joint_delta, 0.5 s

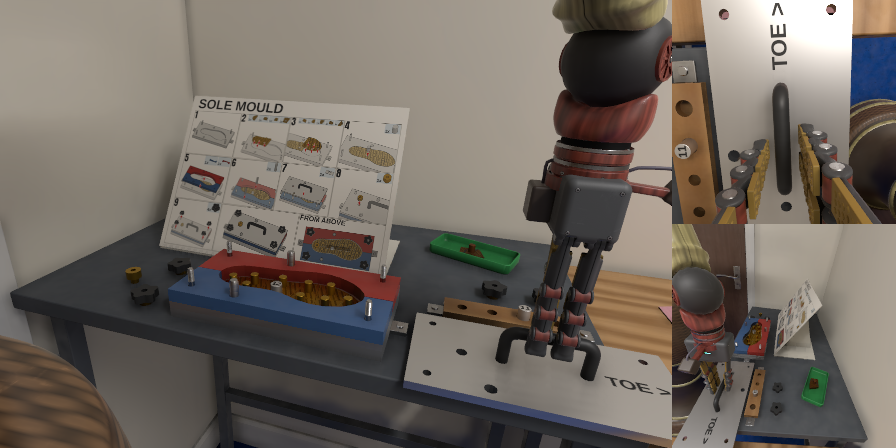R joints 45 22 35 87 0 36 -131, 441 -408 61, 0 0 -100, -100 7 0, 26. Torso joints 246. Camera 17 -252 320, 92 19 -35, 21 -98 3

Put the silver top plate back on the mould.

R501501500500500500499474
